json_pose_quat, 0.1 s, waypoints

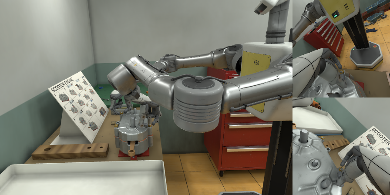R 682 -71 892, -1 -1 -100, 88 47 -1, 9, tips 17 33 122, 18 69 124, 7 47 79, -11 43 71. L 551 73 893, 0 2 -100, 80 59 1, 9, tips 17 -33 122, 18 -69 123, 7 -47 77, -10 -43 68. Base. Camera 546 822 1243, 2 -96 -30, -100 -1 -4
{"right": {"position": [0.682, -0.071, 0.892], "rotation": [0.000, 0.515, 0.857, -0.008], "gripper": 0.009, "thumb": [0.017, 0.033, 0.122], "index": [0.018, 0.069, 0.124], "middle": [0.007, 0.047, 0.079], "ring": [-0.011, 0.043, 0.071]}, "left": {"position": [0.551, 0.073, 0.893], "rotation": [0.002, -0.450, -0.893, -0.009], "gripper": 0.009, "thumb": [0.017, -0.033, 0.122], "index": [0.018, -0.069, 0.123], "middle": [0.007, -0.047, 0.077], "ring": [-0.010, -0.043, 0.068]}, "base": [0.000, 0.000, 0.000]}

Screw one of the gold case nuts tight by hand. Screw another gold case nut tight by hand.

{"right": {"position": [0.683, -0.070, 0.894], "rotation": [-0.001, 0.203, 0.979, -0.002], "middle": [0.007, 0.047, 0.080], "ring": [-0.011, 0.043, 0.070]}, "left": {"position": [0.551, 0.074, 0.893], "rotation": [0.001, -0.177, -0.984, -0.005], "thumb": [0.016, -0.033, 0.122], "middle": [0.007, -0.047, 0.080], "ring": [-0.010, -0.043, 0.071]}}
